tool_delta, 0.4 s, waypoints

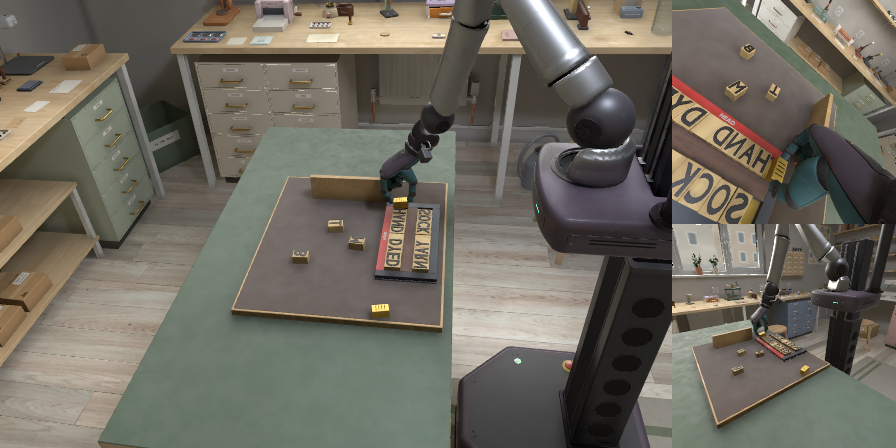R 104 837 1156, 14 99 -2, -98 14 17, 18, tips 15 24 124, 15 69 125, 7 45 63, -10 42 56, -22 42 51. Base. Camera 901, -4 62 79, 100 7 0

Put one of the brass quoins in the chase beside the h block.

R505501503500500500485t501515496i502485496m500500500r500500501l500500500 B500500500
